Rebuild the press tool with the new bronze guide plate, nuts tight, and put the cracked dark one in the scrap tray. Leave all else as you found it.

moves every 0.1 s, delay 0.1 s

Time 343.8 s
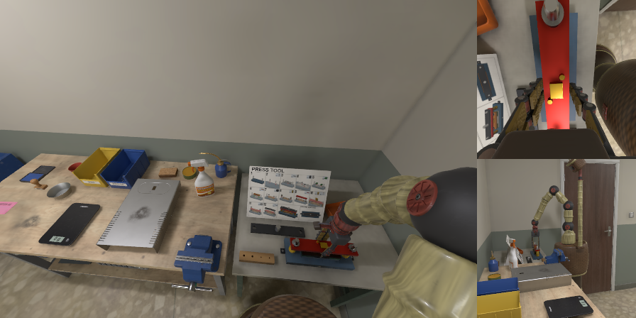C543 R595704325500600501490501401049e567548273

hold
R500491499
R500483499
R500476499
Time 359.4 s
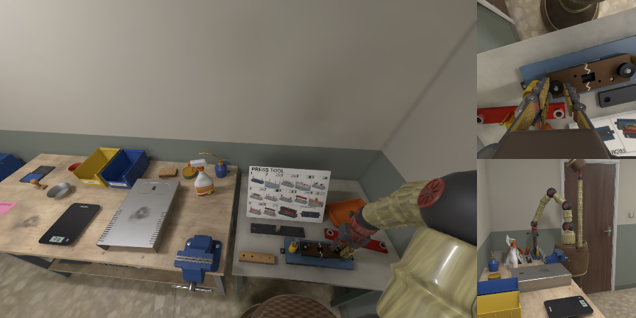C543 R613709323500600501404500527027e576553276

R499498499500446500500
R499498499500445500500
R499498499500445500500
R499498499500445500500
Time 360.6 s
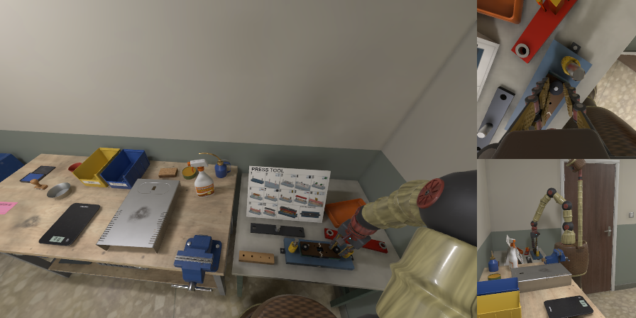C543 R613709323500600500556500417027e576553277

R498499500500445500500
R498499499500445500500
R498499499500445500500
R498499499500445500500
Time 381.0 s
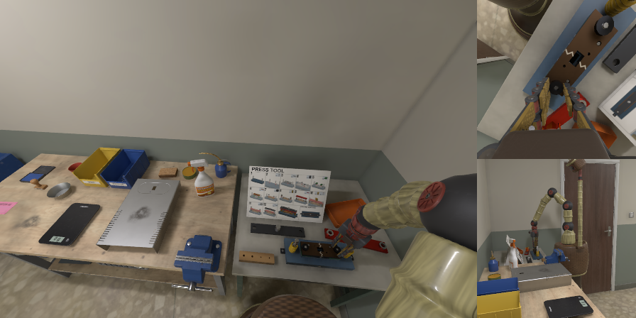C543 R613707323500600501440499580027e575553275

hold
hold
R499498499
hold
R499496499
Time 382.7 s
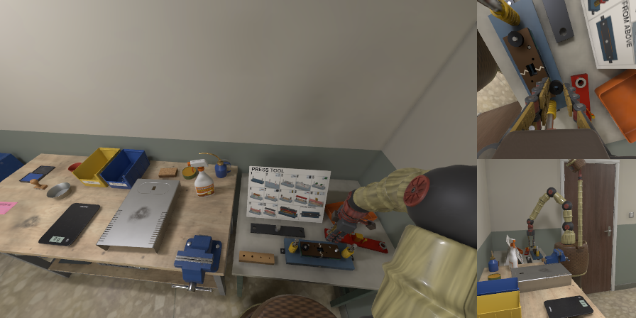C543 R608702336500600500548500588027e572552278

R491516517501550500500
R492516517501549500500
R492517516501549500500
R493519516501546500500
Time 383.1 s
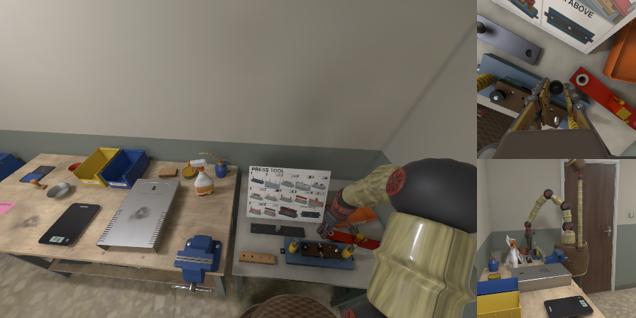C543 R604710344500600500594500533027e573557286

R495524511501533500500
R497528505500518500500
R498525501501507500500
R499518499501502500516
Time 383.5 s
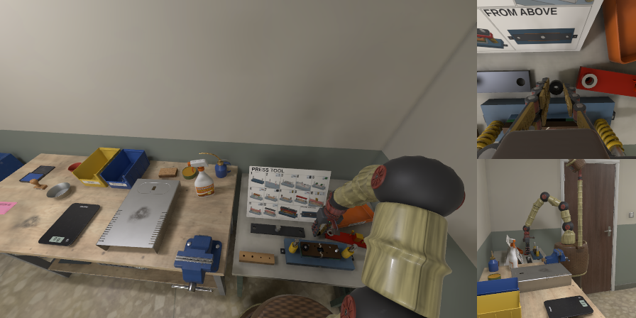C543 R603722348500600500600500491027e576564295

R500509499
R499503498
R499500499
hold
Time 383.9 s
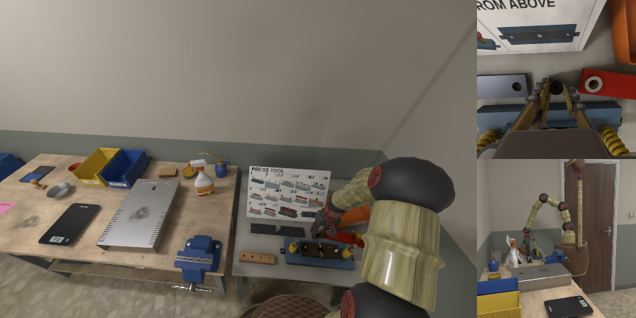C543 R603726348500600501600500491028e577567298

hold
hold
hold
hold
R499486498500503500500
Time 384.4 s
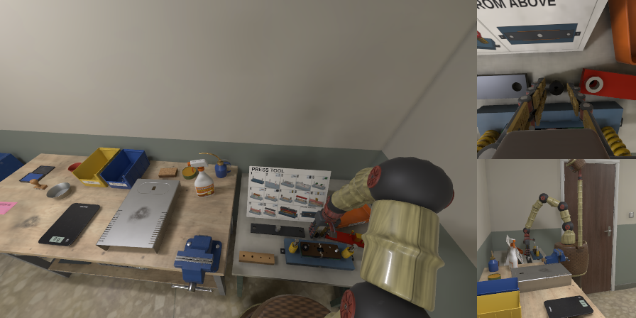C543 R603726348500600500600500491043e577567298

R497474497500509500500
R493465493500524500500
R489464489500538500500
R487468488500546500500
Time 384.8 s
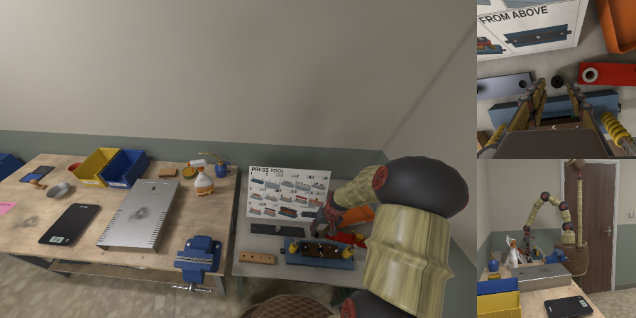C543 R601717346500600500596500474043e574562292

R486476488500549500494
R486481488500550500500
R486482488500550501500
R486482487500550501505
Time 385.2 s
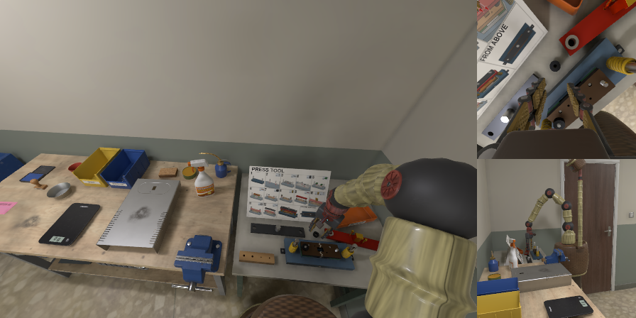C543 R596706342501600501556500417042e568554283

R486483487500550501500
R486483487499550501500
R486483487499550501500
R487483488500550500500
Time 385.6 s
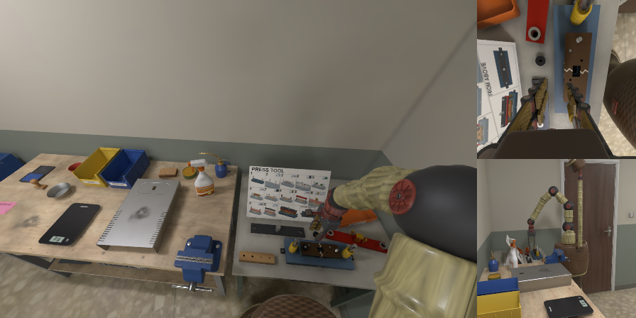C543 R590699337500600501485501401037e563550275

R487483487500551500500
R486482487500551500500
R486483487500550501500
R487487488500549501500
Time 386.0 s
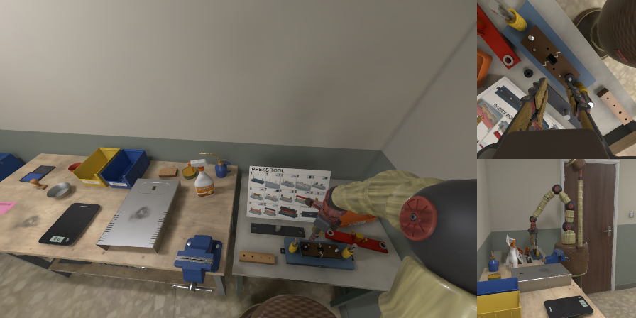C543 R584692332501600501421501438037e558546265

R488493489500546500500
R490505491500536500500
R494516493500525501500
R497523496500513501500
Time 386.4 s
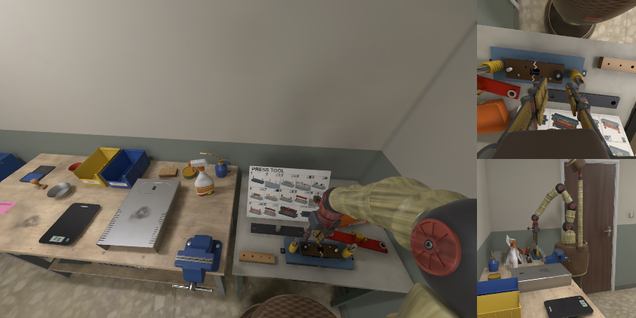C543 R579690328501600501400501499037e555544260

R500522498
R500513499
R500503498500500500500
hold
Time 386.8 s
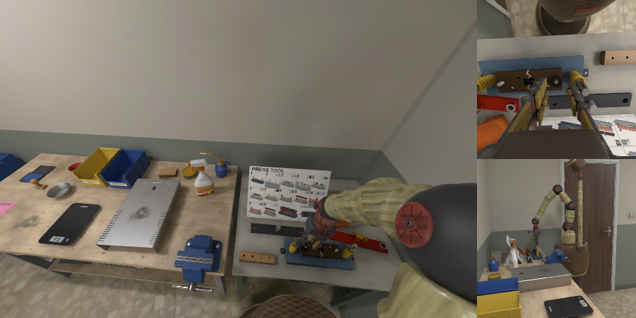C543 R578699326500600500401500510037e557547266

hold
hold
hold
R501500500
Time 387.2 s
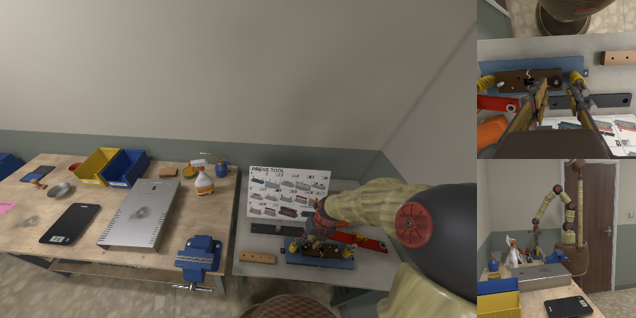C543 R578699327500600500401500510037e557547266

R502500500
hold
hold
hold
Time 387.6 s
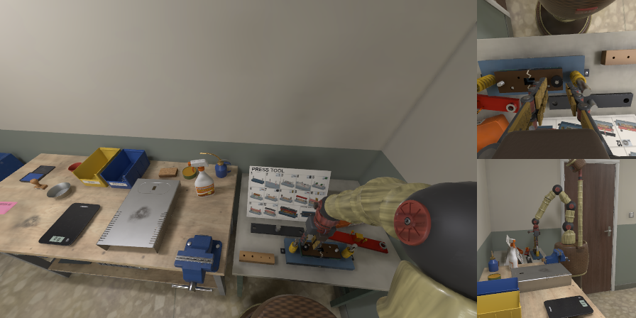C543 R579699327500600500401500510037e558547267

R500508499
R500517499
R500521499
R500518499500500500479
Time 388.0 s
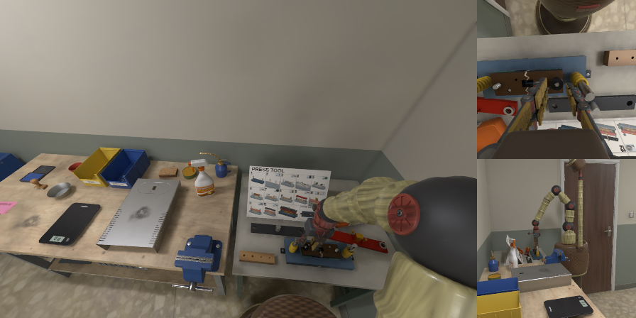C543 R579704327500600500401500510037e559548270

R500511499
R500504498
hold
hold
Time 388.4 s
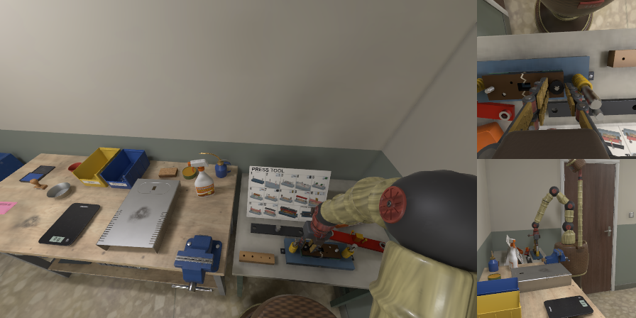C543 R578709327500600500401500510031e560551274

R501499499
hold
hold
hold
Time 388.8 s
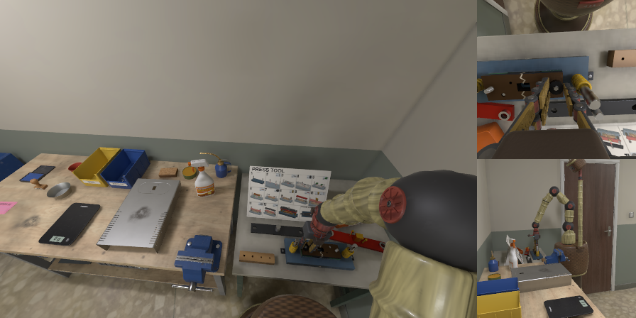C543 R578709327500600500401500510027e561551274

R501499499500477500500
R501499499500455500500
R501499499500445500500
R501499499500444500500
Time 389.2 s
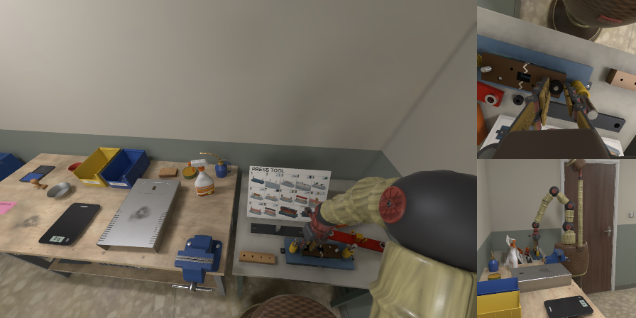C543 R578709327500600500405500469027e561551275

R502499499500444500500
R502499499500444500500
R502499500500444500500
R502499500500444500500
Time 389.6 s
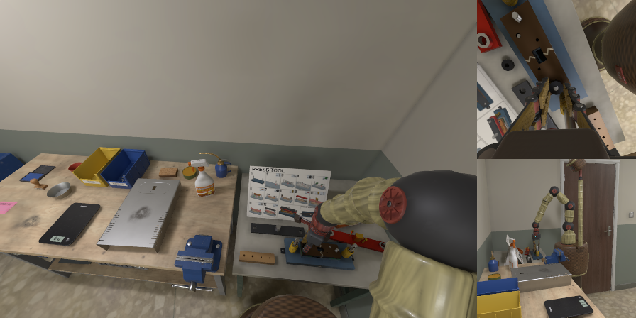C543 R578709327500600500458500409027e561551275

R502499500500444500500
R501499500500444500500
R501499500500445500500
R501499500500445500500
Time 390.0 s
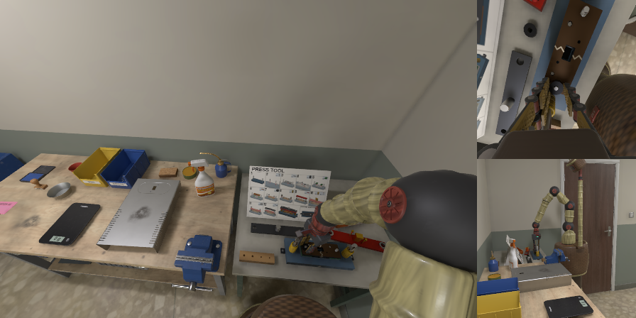C543 R578709327500600500538500407027e560551275

R501499501500444500500
R501499501500444500500
R501499501500444500500
R500499501500444500500
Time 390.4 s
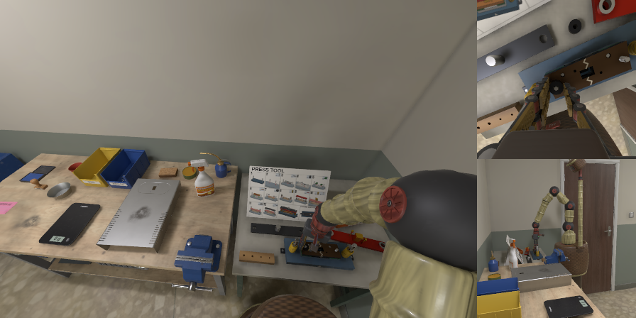C543 R578709327500600500593500464027e560551275

R500499500501444500500
R500499500501444500500
R500499500500444500500
R500499500500444500500
